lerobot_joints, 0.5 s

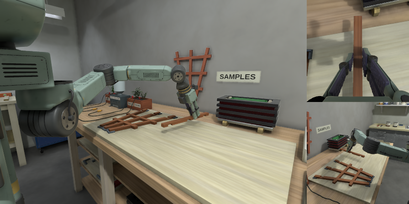R joints -41 109 90 97 91 69 -49, 848 -101 87, 46 -9 -88, -19 -98 0, 21. Torso joints 617. Base. Camera 144 -514 311, 68 70 -19, 71 -70 -2
{"j1.pos": -41.5, "j2.pos": 109.3, "j3.pos": 89.5, "j4.pos": 97.2, "j5.pos": 91.4, "j6.pos": 68.7, "j7.pos": -49.1, "grip.pos": 18, "t1.pos": 617.4, "forward.pos": 0.0, "left.pos": 0.0, "turn_left.pos": 0.0}

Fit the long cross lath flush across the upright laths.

{"j1.pos": -46.0, "j2.pos": 109.2, "j3.pos": 89.1, "j4.pos": 98.4, "j5.pos": 96.4, "j6.pos": 76.6, "j7.pos": -67.4, "grip.pos": 0, "t1.pos": 618.1, "forward.pos": -0.2, "left.pos": -0.1, "turn_left.pos": 0.0}
